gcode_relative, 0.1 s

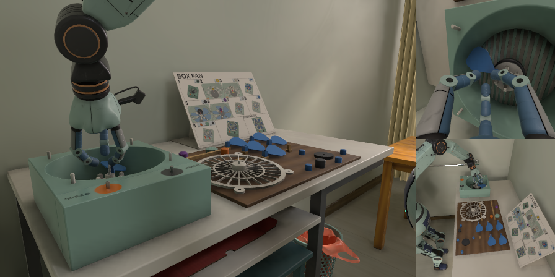R 533 389 94, 39 -19 -90, -79 44 -43, 21, tips 0 -19 146, 16 9 147, -16 9 147. Base. Camera -43 586 255, 75 -62 -22, -64 -77 -2

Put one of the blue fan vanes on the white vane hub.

G91 G1 X-0.1 Y0.1 Z-3.6 A0.0 B0.0 C0.0 S21.2
